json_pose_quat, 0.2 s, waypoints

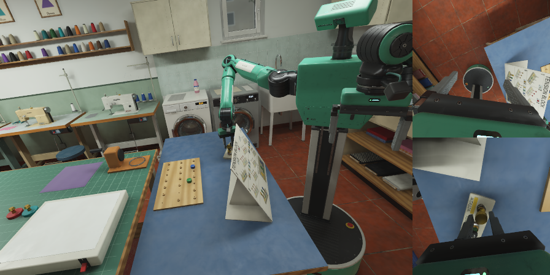R 163 -526 904, 0 0 -100, 65 -76 0, 36. L 610 50 1253, 0 0 -100, 0 -100 0, 110. Base. Camera 1142 -34 1511, -75 -50 -44, -50 86 -12
{"right": {"position": [0.163, -0.526, 0.904], "rotation": [0.002, -0.938, -0.346, -0.001], "gripper": 0.036}, "left": {"position": [0.610, 0.050, 1.253], "rotation": [0.001, -1.000, 0.000, 0.001], "gripper": 0.110}, "base": [0.000, 0.000, 0.000]}

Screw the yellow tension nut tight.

{"right": {"rotation": [0.003, -0.845, -0.534, 0.000]}, "left": {"rotation": [0.000, -1.000, 0.000, 0.000]}}
